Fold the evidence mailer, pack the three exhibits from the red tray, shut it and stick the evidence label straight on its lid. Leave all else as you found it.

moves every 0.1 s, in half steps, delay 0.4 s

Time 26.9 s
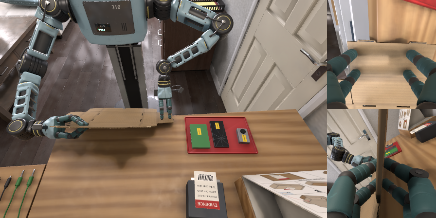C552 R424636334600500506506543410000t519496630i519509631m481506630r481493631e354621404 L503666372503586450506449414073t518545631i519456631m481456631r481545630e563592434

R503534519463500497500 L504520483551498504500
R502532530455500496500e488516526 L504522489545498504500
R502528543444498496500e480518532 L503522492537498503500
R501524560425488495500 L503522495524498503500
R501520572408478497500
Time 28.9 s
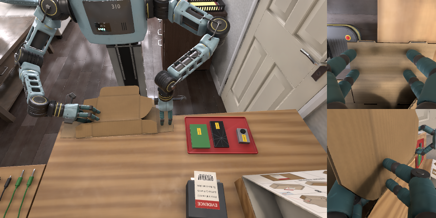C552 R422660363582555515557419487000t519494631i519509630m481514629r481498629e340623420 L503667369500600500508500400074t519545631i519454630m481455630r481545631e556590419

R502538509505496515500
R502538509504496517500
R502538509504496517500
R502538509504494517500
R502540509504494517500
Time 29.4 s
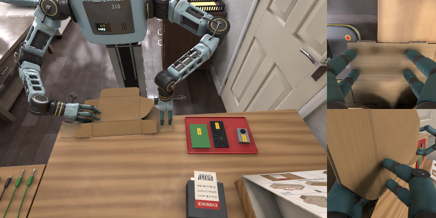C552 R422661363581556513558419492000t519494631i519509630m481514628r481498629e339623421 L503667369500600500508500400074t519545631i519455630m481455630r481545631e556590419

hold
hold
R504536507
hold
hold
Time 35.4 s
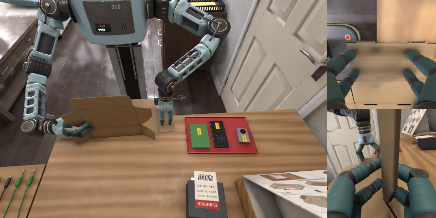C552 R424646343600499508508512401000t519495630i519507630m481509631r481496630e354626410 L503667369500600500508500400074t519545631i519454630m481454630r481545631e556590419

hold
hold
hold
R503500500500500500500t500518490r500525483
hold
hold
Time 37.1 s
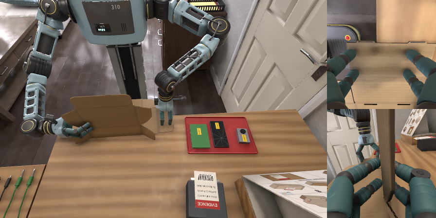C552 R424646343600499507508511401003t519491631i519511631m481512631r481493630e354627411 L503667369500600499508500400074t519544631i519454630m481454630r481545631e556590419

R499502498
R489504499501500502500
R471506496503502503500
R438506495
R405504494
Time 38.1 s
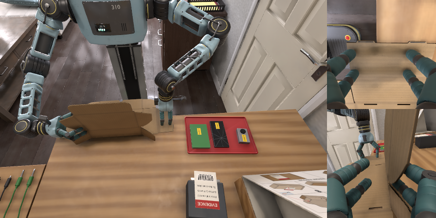C552 R412647342600500506506512401035t519475631i519525631m481525631r481475631e350624411 L503667369500600499508500400074t519544631i519454630m481454630r481545631e556590419

R466498555435514608500
R478508548433522600500
R487518540432530587500
R496520535435532571500
R502518533439530558500
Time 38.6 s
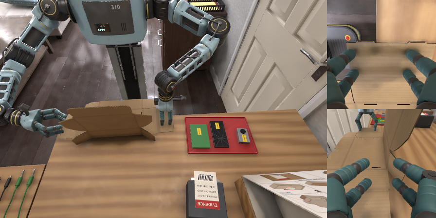C552 R393647346592539499502492400035t519474631i519525631m481525631r481475631e332614421 L503667369500600500508500400074t519544631i519454630m481454630r481545631e556590419

R506516532442526549500
R507516533444526545500t500501500
R507516542440528535500
R507516552436530523500
R509516560432530516500
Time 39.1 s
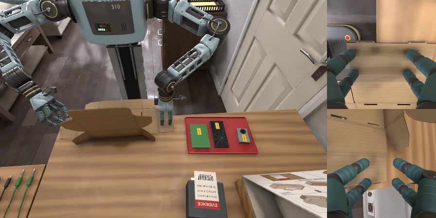C552 R388653354544576453502446416035t519474631i519525631m481525631r481475631e316589436 L503667369500600499508500400074t519544631i519454630m481454630r481545631e556590419

R511522580435528510500e522590557
R513532607438526508500e527594572
R516552626454518505500
R522578628
R545578599490504501500
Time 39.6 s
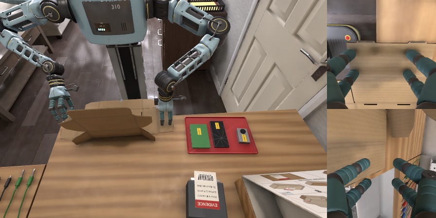C552 R388656362518559421504419441034t519475631i519525631m481525631r481475631e317595441 L503667369500600499508500400074t519544631i519454630m481454630r481545631e556590419

R579556553500500500500
R612526515503496497500
R634508494504494499500
R617502489506492498500
R577498492504494499500
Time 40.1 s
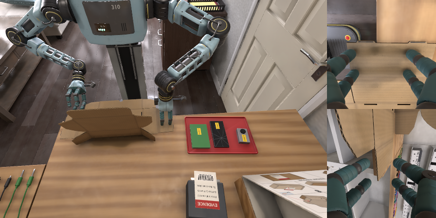C552 R391667384507534406502406466034t519475631i519525631m481525631r481475631e324612455 L503667369500600499508499400074t519545631i519454630m481454630r481545631e556590419

hold
hold
hold
hold
R539502490504496499500t500504500i500496500m500495500r500505500e525520489
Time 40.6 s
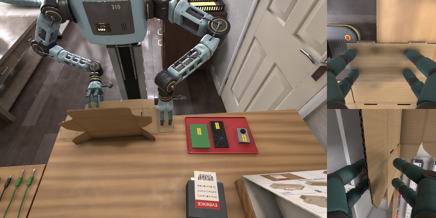C552 R413670386510535407502406465034t519475631i519525631m481525631r481475631e339629460 L503667369500600499508500400074t519545631i519454630m481454630r481545631e556590419

R574500485509494498500e551540486
R590500486512494498500t500504500i500496500e564548485
R582498491512494498500t500504500i500496500m500496500r500505500
R554498496t500504500i500496500m500496500r500505500
R530498498506496500500t500504500i500496500m500496500
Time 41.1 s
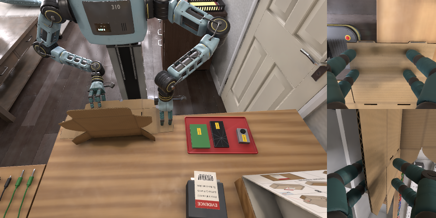C552 R419670384512537408502407463028t519478631i519523631m481522631r481478631e342633459 L503667369500600500508500400074t519545631i519454630m481454630r481545631e556590419

R512500498503498500500t500504500i500496500m500496500r500505500
Rt500504500i500496500m500496500r500505500
R502500499503500500500t500504500i500496500m500496500
R502500499506500500500t500504500i500496500m500496500r500505500
R502498499514500501500t500504500i500496500m500496500r500505500
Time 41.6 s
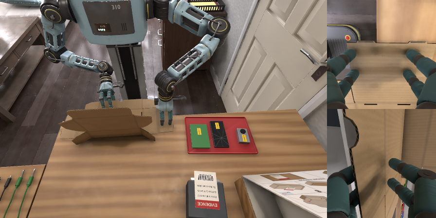C552 R430670383515542410503409458019t519483631i519518631m481517631r481483631e350638457 L503667369500600499508500400074t519545631i519454630m481454630r481545631e556590419

R502496496525500502500t500504500i500496500m500496500r500505500
R502490493542500503500t500500501i500501500m500496500r500505500
R502488490559500505500t499500500i500499500m500499500r500501500
R504486489572500504500t500508496i500489495m500488494r500511494e542522454
R504484489580500505500t500515492i500477488m500477487r500522487e559526437
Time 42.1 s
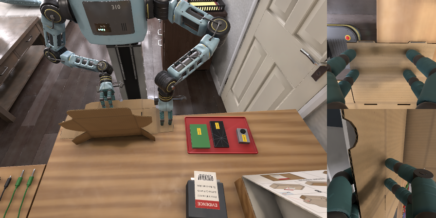C552 R430670383515546413503411454007t519489631i519513631m481512631r481490631e351638457 L503667369500600500508500400074t519545631i519454630m481454630r481545631e556590419

R504484486585498507500t500519489i500472483m500469481r500528481
R505486485589498506500t500518490i500476485r500526483
R504486483589498506500i500477486m500471482
R507490484589498506500t500517491e595502398
R510492484585496504500m500472483e543474366
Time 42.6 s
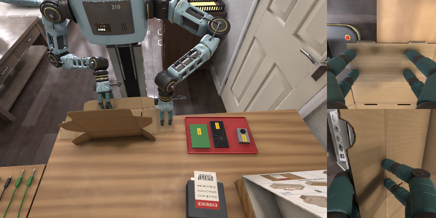C552 R430668382512583445504444417000t518492630i519507629m481510630r481494629e359642448 L503667369500600500508500400074t519545631i519454630m481454630r481545631e556590419

R507496484579498503500e499448348
R504498483572500504500e480436359 L501510502
R503500485564502504500e486438388 L501502502
R501502486552502503500e496450422 L501486502
R502502490540502500500e501462446 L500474503
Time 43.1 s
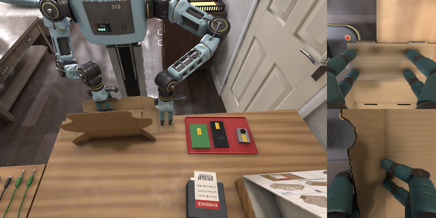C552 R430666380509600496507495400000t518492629i519506629m481509629r481494629e373643431 L503667369500600500508500400074t519545631i519454630m481454630r481545631e556590419

R500504494524502500500 L498472501
R497502500513500500500m500475485 Lt500501500i500499500m500499500r500501500
L497492503
hold
hold
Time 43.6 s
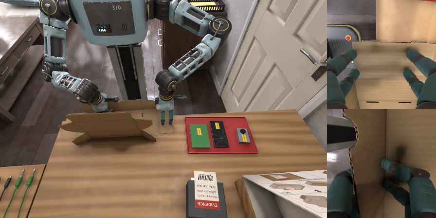C552 R431666378506593535506535406000t518492629i519506628m481508629r481494630e371631408 L503664369500600500507500400073t519545631i519455631m481455631r481545631e557589420

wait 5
R498504501504500499500 L506480513503462510500t500487500i500513500m500513500r500487500
R498504501507500499500 L516462528507426523500
Re501494492 L520458551512398532500t500488500i500513500m500512500r500487500
L517468567514388535500t500488500i500512500m500512500r500488500
L505482577520386536500t500488500i500512500m500512500r500488500
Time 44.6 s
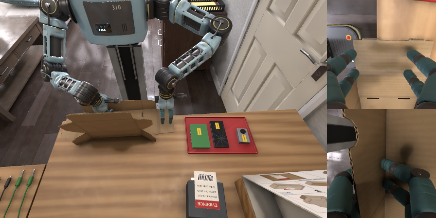C552 R431666378506593537506536407000t518492629i519506628m481508629r481494630e371631407 L503663369499600500508500400075t519546631i519455631m481454631r481546631e558588421

L492490580524388537500t500488500i500512500m500512500r500488500
L477500580531390539500t500488500i500512500m500512500r500488500
L457508579535394541500t500498499i500503499m500504499r500497499
L426520558534404540500t500491497i500513496m500514496r500486496
L404526529526418536500t500498499i500503499m500503499r500497499
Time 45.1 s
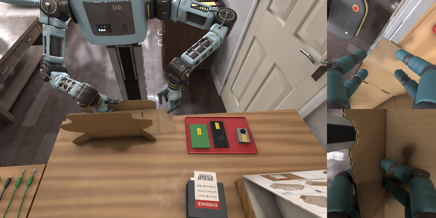C552 R431666378505592539506539408000t518492629i519506628m481508629r481494630e371630406 L506657379480598500565513425038t519527631i519472631m481471631r481528631e565586436

Ri500477485m500476486r500527482 L419522488515446524500t500490497i500514495m500514495r500486495
L448512455507472515500t500501502i500499502m500499502r500501502e486522446
L470504428502490506500t500497500i500506499m500506499r500494499e483516433
L474500417t500504502i500494503m500495503r500506503
L463500416i500496502r500504502
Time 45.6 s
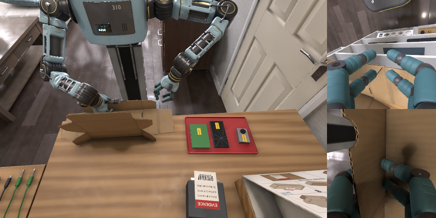C552 R431666378505592539506538408000t518492629i519506628m481508629r481494630e371630406 L495659392455589495589544491012t519514629i519486629m481486629r481514629e568585448

L448500424m500494503r500504502
L432498439m500495502
R497504503502500499500 L421498457m500495502
L422498480m500496501
L428498499m500500499
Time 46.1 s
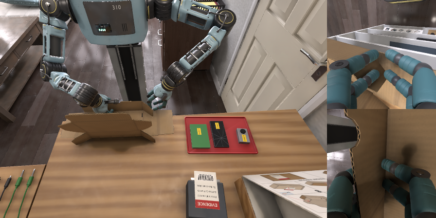C552 R431666378506592539506539408000t518493629i519507628m481507629r481494630e371630406 L487660379450587493587550503011t519514630i519487630m481488630r481513630e564589435

L445498513i500497501m500502499
L463498518
L479500515i500497501
L492500509
L503500497
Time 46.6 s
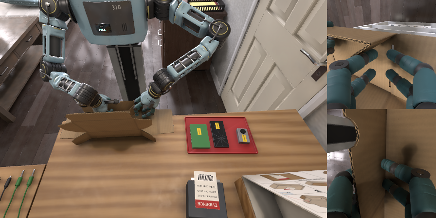C552 R431666378506592539506539408000t518492629i519506628m481508629r481494630e371630406 L472660370451587493587550503012t519515631i519487630m481483632r481515631e557593421

L514500488
L530500485
L551500488
L587500491e532480544
Rm499477487 L617498489497500503500i500501500e539472558
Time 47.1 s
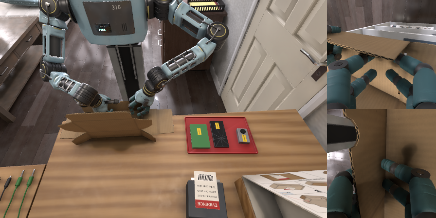C552 R431666378505592539506539408000t518492629i519506628m481508629r481494630e371630406 L468660372451587493587550503014t519515631i519484631m481485631r481515631e555594419

L632496464492502506500e535478557
L627494433485502510500
L613494401482502513500
L597494383479502513500
L573496367478506508500
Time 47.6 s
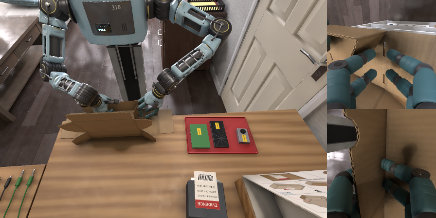C552 R431666378506592539506539408000t518493629i519506628m481508629r481494630e371630406 L481660369450586492586550503015t519515631i519484632m481485631r481515631e560591426

L545496356479510503500
L513498352481508503500e424528399
L481500358485502505500e409526396
L437508399492494506500e419522417
L404514446502492506500e434518441
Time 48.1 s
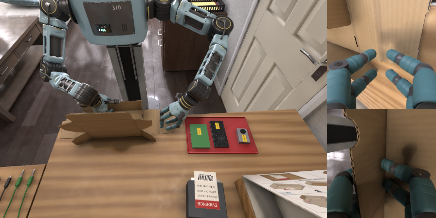C552 R431666378506592539506539408000t518493629i519506628m481508629r481494630e371630406 L504659350443580484582557495014t519515631i519484631m481485631r481515631e560592427

L406516504517492504500
L434514546529496504500
L470512576535498501500
L493510590534500503500
L500506595525500502500
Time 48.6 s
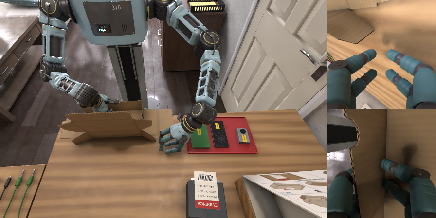C552 R431666378506592539506539408000t518493629i519506628m481507629r481494630e371630406 L499660325439576479579560489014t519515631i519484631m481485631r481515631e545598409

L497504595e549488548
L484500592500502500500i500501499
Rt501517491i499476485m499477488r499528481 L469498587492502499500
R498502501 L448496571483502499500
L431494551476500500500
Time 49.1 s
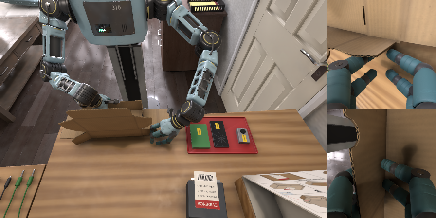C552 R431666378506592539506539408000t518493629i519506628m481508629r481494630e371630406 L492663338438578494578563504014t519515631i519484631m481485631r481515631e548598412

L417494529474500501500
L413494512474502501500
L416494498476502500500i500498501
L426494490476500500500i500499501m500497501e478504471
L445494481479500500500m500496501e479500473
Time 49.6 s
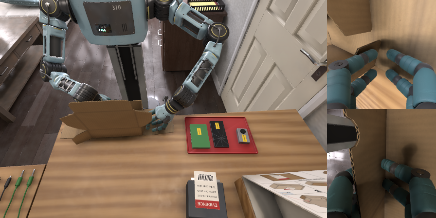C552 R431666378505592539506539408000t519493629i519506628m481508629r481494630e371630406 L483663354439578487579562498012t519515631i519486630m481485631r481515631e557595422

L463496481483500499500
L481498484m500496501
Lm500497501
Lm500499501
Lm500501500
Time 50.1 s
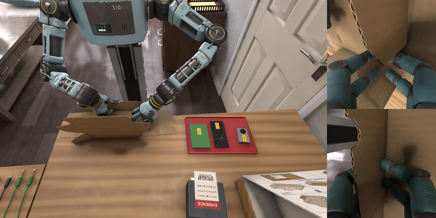C552 R431666378506592539506539408000t519493629i519507628m481507629r481493630e371630406 L469662353439575475579561488014t519515631i519485631m481487630r481515631e554596418

hold
hold
L503500510503500500500
L509496516507500502500
L505474512513504512500
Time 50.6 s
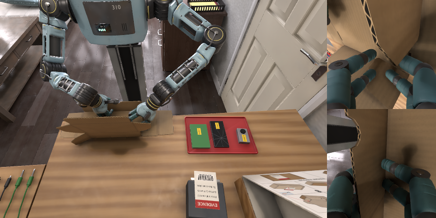C552 R431666378506592539506539408000t519493629i519507628m481507629r481493630e371630406 L467662351439574472579560486014t519515631i519485631m481484631r481515631e553596417

L497448503519506523500
L497420503527508538500
L504408507533508548500
Rt500516491i500475484m500478489 L516422510532506549500
L522448507528504545500
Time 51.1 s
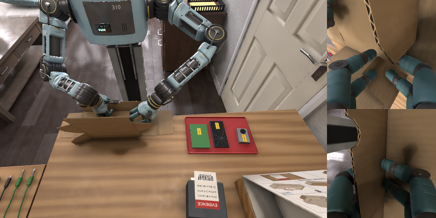C552 R431666378506592539506539408000t519493629i519507628m481507629r481493630e371630406 L468660353436573476577563488014t519515631i519485631m481485631r481515631e554596418

L518484506519502531500
L511512507
L500526513
L493526516
L488520520
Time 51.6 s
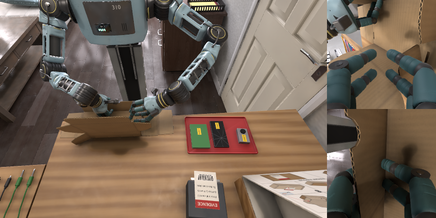C552 R431666378506592539506539408000t519493629i519506628m481507629r481493630e371630406 L470645354415553493553585502014t519515631i519485631m481485631r481515631e555599422

L485512523r500504501
L483500520
L485484516r500506502
L496470514502502496500r500506502e510476499
L509458511500502494500r500503501
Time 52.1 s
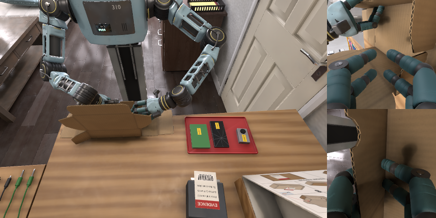C552 R431666378506592539506539408000t519493629i519506628m481507629r481493630e371630406 L470649357414550494550586504014t519515631i519485631m481485631r481511630e555601423

L512466508500500494500r500499500
L508480506
hold
hold
hold
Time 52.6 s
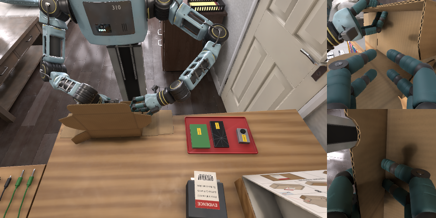C552 R431666378505592539506539408000t519493629i519506628m481507629r481493630e371630406 L469644359415552495552585504014t519515631i519485631m481485631r481517632e557598424

R500504503503500497500 L546498511500502497500t500506501i500494500m500494500r500506500
R500504503504500499500e498494494 L592498521499504496500t500518501i500482500m500482500r500518500
Re496492493 L629508532500504494500t500518500i500482500m500482500r500518500
L637520538
L636532542
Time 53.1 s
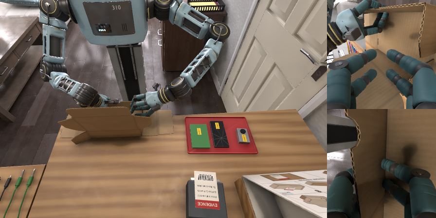C552 R431666378506592539506539408000t519493629i519506628m481507629r481493630e371630406 L470643360415553495553585504014t519515631i519485631m481485631r481515632e558596425

L631542549500498497500
L620554561502488496500
L612564573500478494500
L604572582502470496500
L596576581500470497500
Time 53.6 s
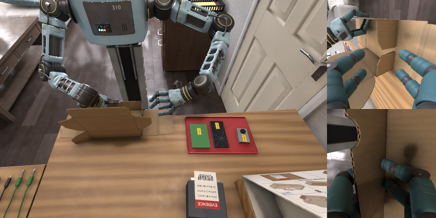C552 R431666378505591540506540408000t519493629i519506628m481507629r481493630e371629405 L499647367417555496555583503051t519534631i519467631m481466631r481534632e565592439

L568588558500478503500
L537602531497488508500
L509614511496496511500
L487614503498500510500
L459594501498500507500
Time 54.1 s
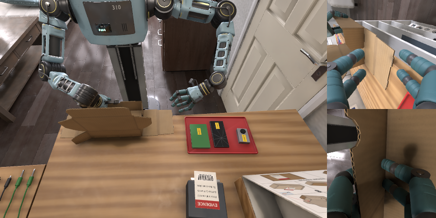C552 R431666378505591540506540408000t519493629i519506628m481507629r481493630e371629405 L519660380419556482555583513051t519534631i519466631m481466631r481534632e569586452

Rm500479489r500529480 L436564499500500503500e479560481
L441506498500502500500e493524501
L458450497500508497500
L466400487500526494500
L462382483500538494500
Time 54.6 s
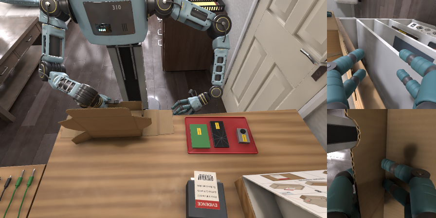C552 R431666378505591540506540408000t519493629i519506628m481507629r481493630e371629405 L518682383416550479548587512051t519534631i519466631m481466631r481534632e566598448

L457414487495526507500
R497504503 L459458495491504523500
L459494504488484539500
L458510507486476546500m500499500e487546519
L456510506486476546500e479568531
